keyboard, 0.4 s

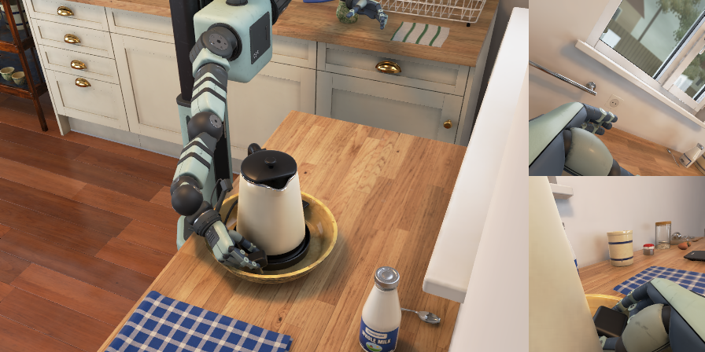R -45 895 879, 83 55 -10, -3 -13 -99, 20, tips 13 17 105, 12 60 105, 6 38 53, -8 36 47. L 277 682 1644, -32 10 -94, -95 -5 32, 81, tips 13 10 103, 18 -89 104, 3 -89 105, -11 -90 102. Camera 951, -2 61 79, 100 3 0

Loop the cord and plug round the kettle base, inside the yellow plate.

R> x15 thumb -2 0 0
